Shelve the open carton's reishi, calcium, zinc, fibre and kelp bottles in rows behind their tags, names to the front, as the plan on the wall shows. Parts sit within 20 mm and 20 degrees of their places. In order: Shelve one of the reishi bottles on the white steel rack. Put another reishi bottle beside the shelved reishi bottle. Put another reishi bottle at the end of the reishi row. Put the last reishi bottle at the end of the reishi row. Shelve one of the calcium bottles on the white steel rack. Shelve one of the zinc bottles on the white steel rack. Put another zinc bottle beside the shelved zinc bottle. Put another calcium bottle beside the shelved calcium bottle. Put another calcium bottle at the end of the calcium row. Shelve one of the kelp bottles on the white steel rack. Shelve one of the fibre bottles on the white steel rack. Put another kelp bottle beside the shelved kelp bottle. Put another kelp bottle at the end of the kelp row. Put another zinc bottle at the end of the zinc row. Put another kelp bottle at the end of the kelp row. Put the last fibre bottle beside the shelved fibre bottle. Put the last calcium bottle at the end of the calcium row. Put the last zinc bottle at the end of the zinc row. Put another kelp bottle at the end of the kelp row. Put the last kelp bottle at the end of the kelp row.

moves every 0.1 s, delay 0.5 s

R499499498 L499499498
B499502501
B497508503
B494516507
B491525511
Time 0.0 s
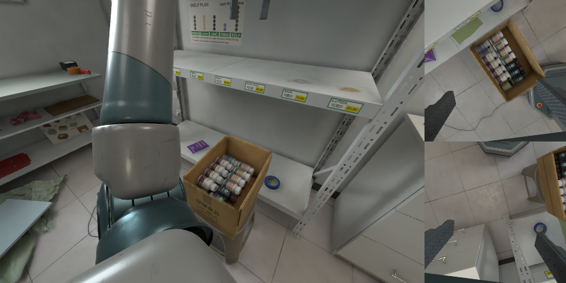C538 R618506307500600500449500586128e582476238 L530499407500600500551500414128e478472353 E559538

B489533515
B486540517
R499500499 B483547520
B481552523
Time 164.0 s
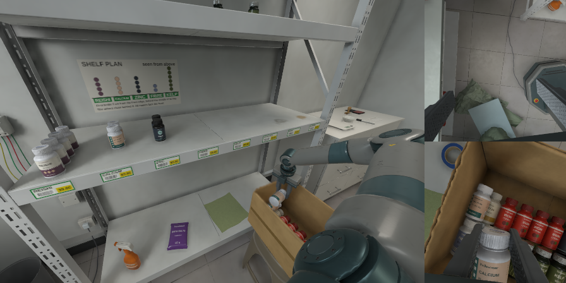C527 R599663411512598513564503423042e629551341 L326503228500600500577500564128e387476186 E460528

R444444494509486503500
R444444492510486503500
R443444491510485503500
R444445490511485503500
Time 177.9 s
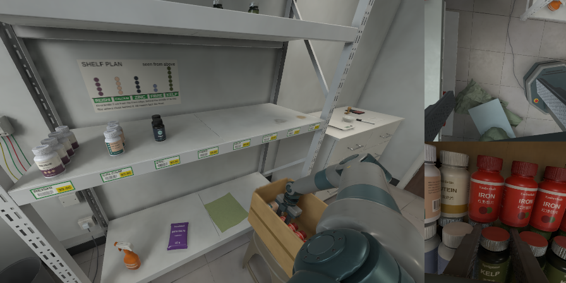C527 R600710396487599494542500409042e620576349 L326502228500600500577500564128e387476186 E460528

R505473501
R505468501
R505469501
R504472501
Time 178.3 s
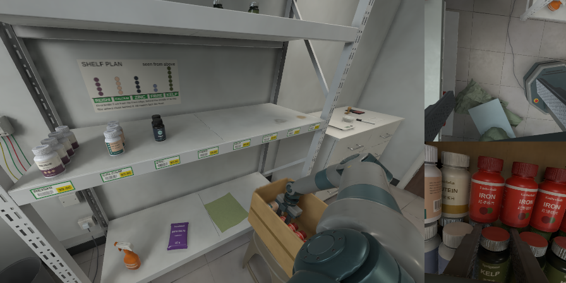C527 R601709396487599495542500409042e620576348 L326502228500600500577500564128e387476186 E460528

R502481500
hold
hold
hold
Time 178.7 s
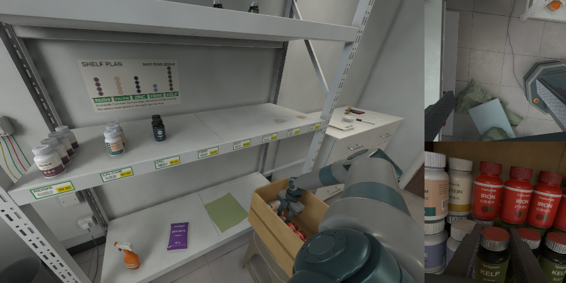C527 R602702397488599495542501409042e622570347 L326502228500600500577500564128e387476185 E460528

hold
R500489505501498500500
R500478510502496499500
R500465518503494498500
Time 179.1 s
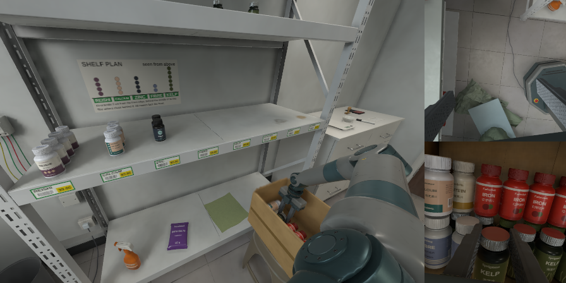C527 R603696397487599495542500409042e625566345 L326502228500600500577500564128e387476186 E460528

R499455523505492498500
R498444527506490497500
R496437530507488497500e511480489
R492432529508487497500e511480487
R489430527509487497500e511481486
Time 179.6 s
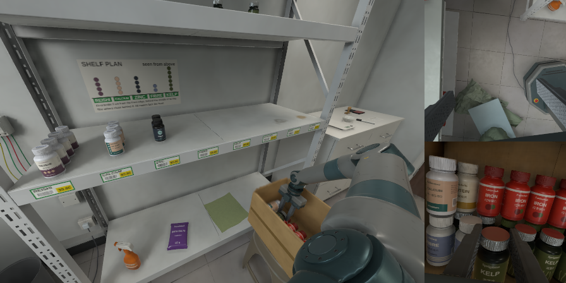C527 R603693399488599495545501410042e625565345 L326502228500600500577500564128e387476185 E460528

R486428524510487498500e511482486
R484427521510487498500
R481427519511486499500
R480426517511487499500
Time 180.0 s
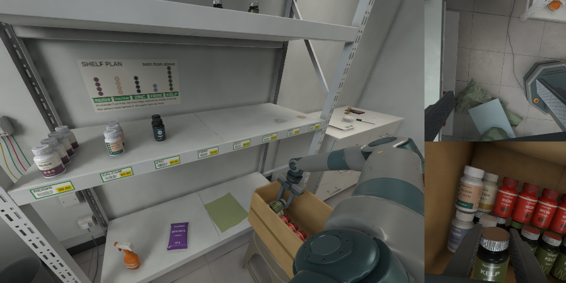C527 R602676408492600501554505416042e627558342 L326502228500600500577500564128e387476186 E460528

R479426514512487499500
R479426512512487499500
R479426511513487500500
R478425509514487500500
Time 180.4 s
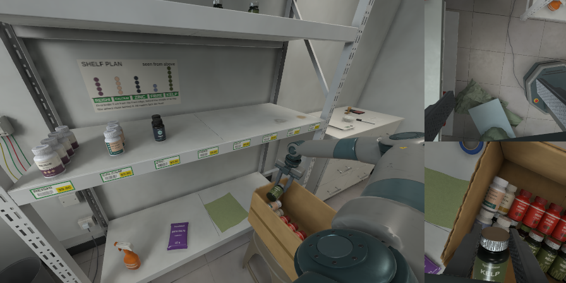C527 R598654416494599510566512426042e631552338 L326502228500600500577500564128e387476186 E460528

R478425508515487500500e509492484
R478424507516487501500e509494484
R478424507516486501500
R478424507517487501500
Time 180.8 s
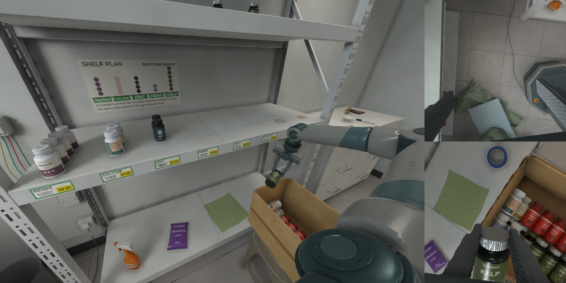C527 R591631420493597522576519438042e634547333 L326502228500600500577500564128e387476186 E460528

R476424509518487501500
R474425511519487501500
R471426515520487501500
R469428519521486501500
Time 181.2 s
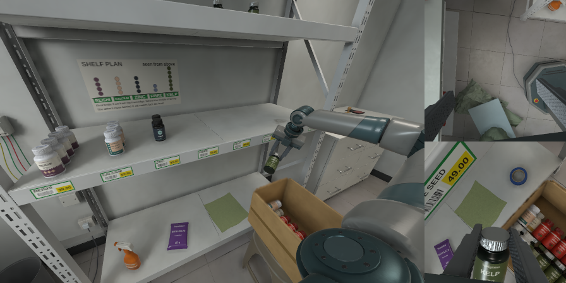C527 R584608424489593536584528454042e637544328 L326502228500600500577500564128e387476186 E460528

R465431524522487501500
R463436529523487501500e488515523
R459444536524488501500
R455454542524488500500
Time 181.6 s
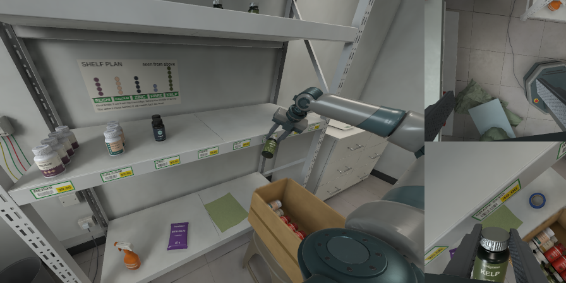C527 R577585427482584551589536472042e639542325 L326502228500600500577500564128e387476186 E460528

R451465548524489498500
R449473552524491497500
R447480553523492496500
R447484554523493496500
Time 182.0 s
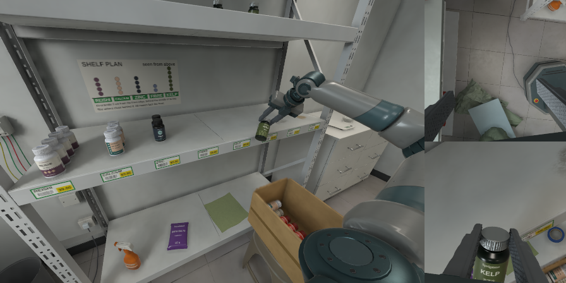C527 R566564435473570566591540495042e637545329 L326502228500600500577500564128e387476186 E460528

R446488553522493495500
R446489553521494494500
R446490553520495493500
R446492553519495493500
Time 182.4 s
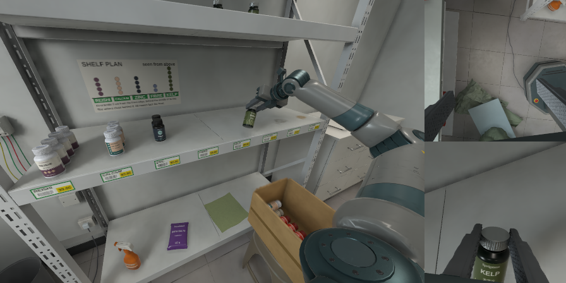C527 R551553450466553578592537515042e629551340 L326503228500600500577500564128e387476186 E460528

R445495552519496492500
R446498552518496492500
R448504550517496492500
R453511547515497493500
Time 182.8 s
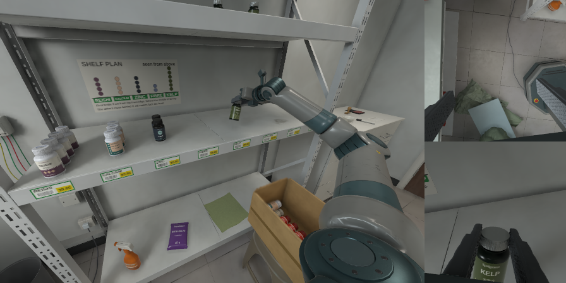C527 R534549468462536585592526530042e616560354 L326502228500600500577500564128e387476185 E460528

R462519539511498494500
R472525531507499496500
R483524521504499497500
R491521513
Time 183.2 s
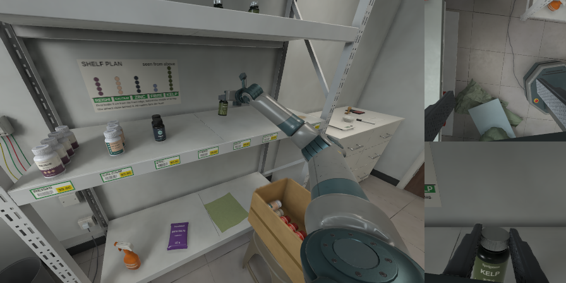C527 R517548485460522589592512539042e598568366 L326502228500600500577500564128e387476185 E460528

hold
R499507502
hold
hold
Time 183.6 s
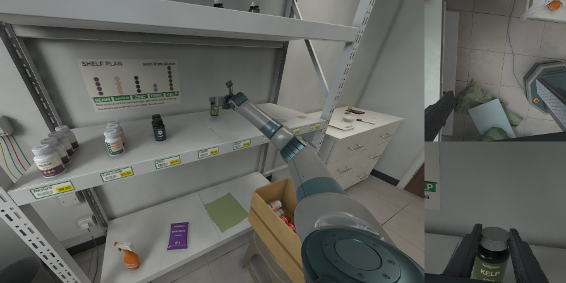C527 R506554497458515590591502542042e582573372 L326503228500600500577500564128e388476185 E460528

R500499498
hold
R500498498501500500513
hold
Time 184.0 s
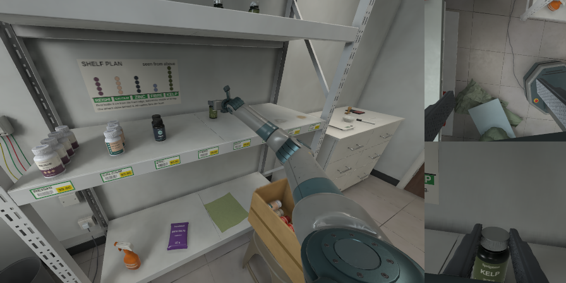C527 R504558500458514590591500542042e579575373 L326502228500600500577500564128e388476185 E460528

hold
hold
R501498497
R505495490
R509490481
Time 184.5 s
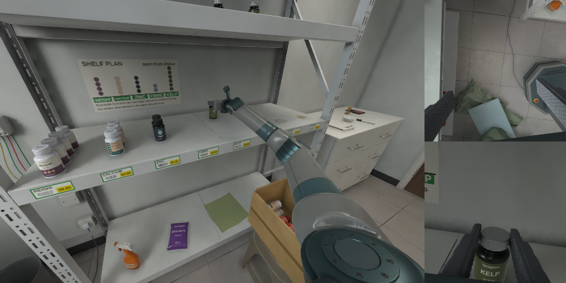C527 R504558500458514590591500542055e579575373 L326502228500600500577500564128e388476185 E460528

R517486470498501500500
R523484460496501501500
R533487453493502502500
R541492448489503502500
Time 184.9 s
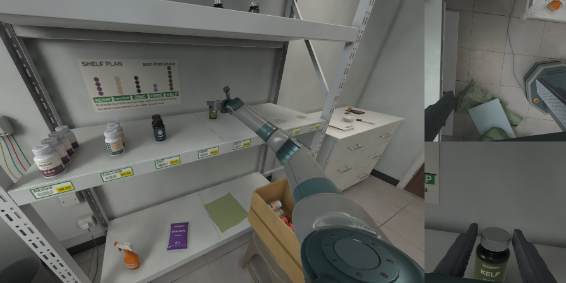C527 R504558500458514590591500542055e579575373 L326503228500600500577500564128e388476185 E460528

R547500446485505503500
R551506445482506503500
R553512445481508504500
R554515445480509504500
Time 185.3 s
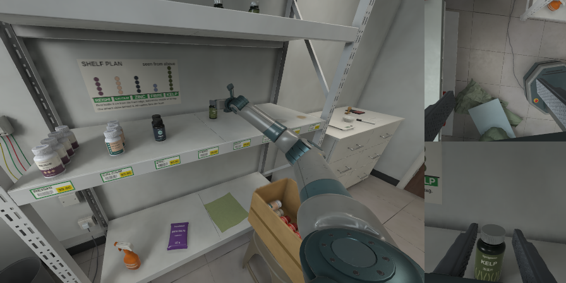C527 R509555491459515590591501541055e587574370 L326502228500600500577500564128e388476185 E460528

R554519445479510504500
R554520446479510505508
R553522446479511505500
R553523445479511505500
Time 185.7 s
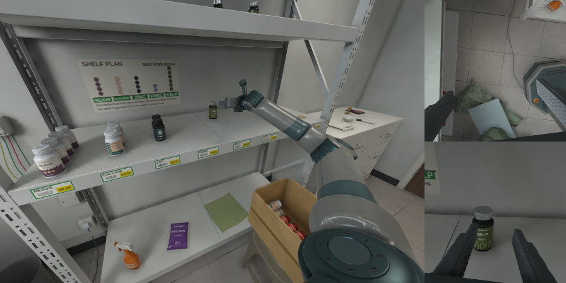C527 R523555475463527589593510535055e604569362 L326502228500600500577500564128e387476185 E460528

R552526445479512505500e534469458
R551528445479512505500
R550531446479513506500
R549535447478514506500
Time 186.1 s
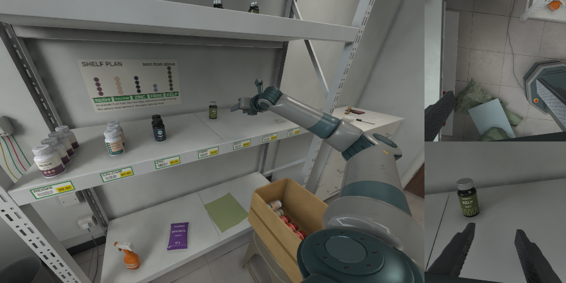C527 R540560458471544585595521522063e620559351 L326502228500600500577500564128e387476185 E460528

R547542451478514507500
R543548456479514507500
R539555463479514506500e511489476
R535561470479515506500
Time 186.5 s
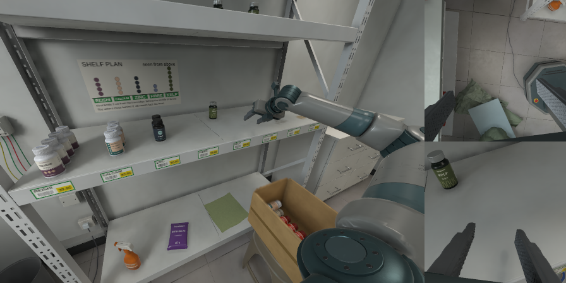C527 R556569442478560577595529504063e632548337 L326503228500600500577500564128e387476186 E460528

R531566477479515506500
R528569482480515506500
R526571485481515505500
R524571486481515505500
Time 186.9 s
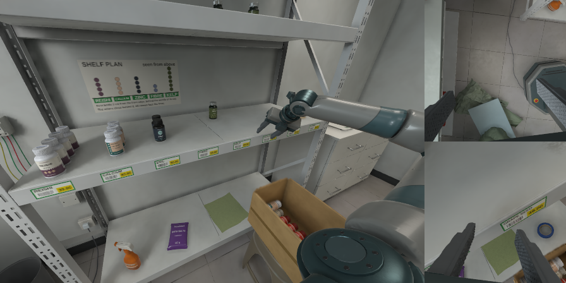C527 R570582427484574565592535483063e639540323 L326503228500600500577500564128e387476186 E460528

R522571487481515505500
R520571488482515505500
R518572488482515505500
R518572489482515504500
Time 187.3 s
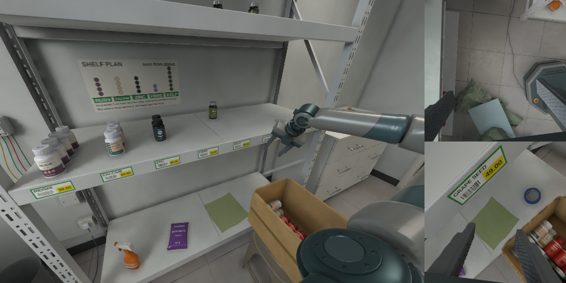C527 R580603420487586549585535461063e640538320 L326502228500600500577500564128e387476186 E460528

R517571488482515503500
R516571488483515503500
R514571488483516503500
R513570488484516502500
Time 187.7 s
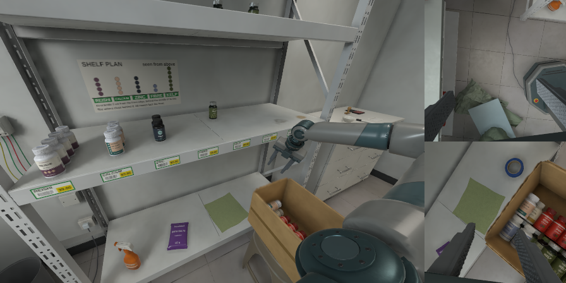C527 R587626417489594532575529441063e638540324 L326502228500600500577500564128e387476186 E460528

R512566489484515501500
R511560489486514501500
R509550490488512500500
R506539492491510500500
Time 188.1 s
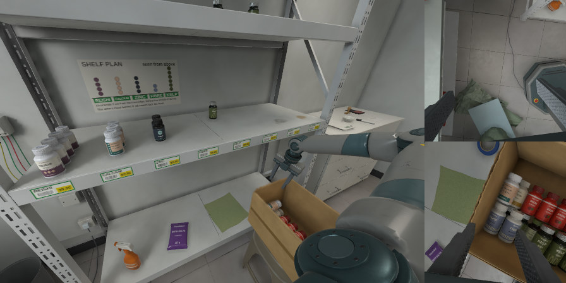C527 R592649413488598515563519425063e634547332 L326502228500600500577500564128e387476186 E460528

R504525494
R502512497497503500500
hold
hold
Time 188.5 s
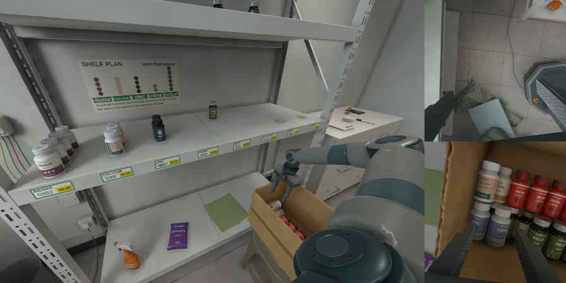C527 R596670410487599500549506413063e628557341 L326502228500600500577500564128e387476186 E460528

hold
hold
R499509499500500500484
R499519499
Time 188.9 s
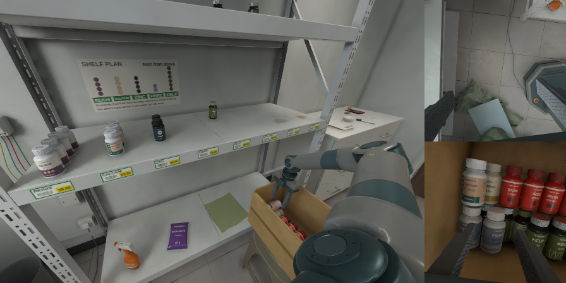C527 R597679409487599494543500410063e625563345 L326502228500600500577500564128e387476185 E460528

R498534498
R498542498
R497546497
R497545497
R496539498
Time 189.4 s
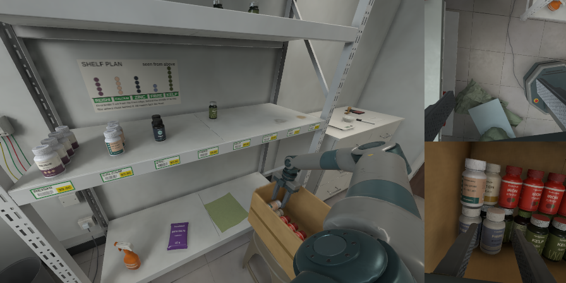C527 R597680409487599494543500410047e624563346 L326502228500600500577500564128e387476186 E460528

R497533497501501499500
R497527498e488516506
R497523497e489513506
R497520499501500500500
